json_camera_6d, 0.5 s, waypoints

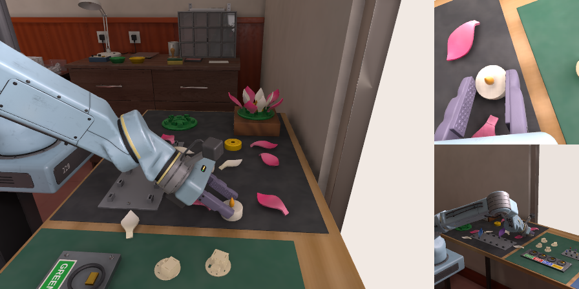R 15 108 460, 80 59 10, -20 43 -88, 35. Camera 324, 0 -90 -44
{"arm": {"position": [0.015, 0.108, 0.460], "rotation": [0.563, -0.685, -0.462, -0.202, 0.428, -0.881], "gripper": 0.035}}

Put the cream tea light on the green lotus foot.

{"arm": {"position": [0.010, 0.079, 0.471], "rotation": [0.570, -0.705, -0.422, -0.123, 0.434, -0.892], "gripper": 0.029}}
